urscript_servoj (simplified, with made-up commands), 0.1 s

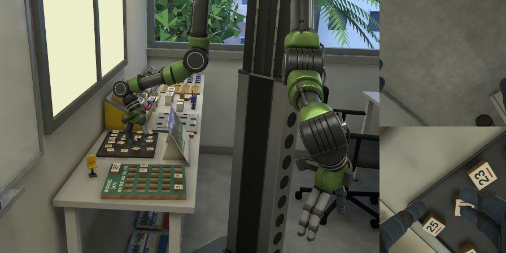R joints 49 -5 76 17 -107 24, 270 -390 74, 1 1 -100, 27 -96 0, 38, tips 0 -28 146, 12 27 147, -12 27 147. L joints 41 32 53 -28 -115 -46, 442 594 234, 0 0 -100, -100 0 0, 126, tips 0 75 145, 12 -74 147, -12 -74 147. Torso joints 840. Base. Camera 1198 956 720, -64 -69 -33, -74 67 3
right: servoj([0.8625, -0.0897, 1.3272, 0.2985, -1.8752, 0.4272])
right: rq_move(178)
right: set_thumb([0.000, -0.028, 0.146])
right: set_index([0.012, 0.027, 0.147])
right: set_middle([-0.012, 0.027, 0.147])
left: servoj([0.7132, 0.5618, 0.9253, -0.4808, -2.0057, -0.8022])
left: rq_move(0)
left: set_thumb([0.000, 0.075, 0.145])
left: set_index([0.012, -0.074, 0.147])
left: set_middle([-0.012, -0.074, 0.147])
set_torso([0.840])
set_base([0.000, 0.000, 0.0000])

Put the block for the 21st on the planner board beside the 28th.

right: servoj([0.9956, -0.0455, 1.2591, 0.2815, -1.8560, 0.4136])
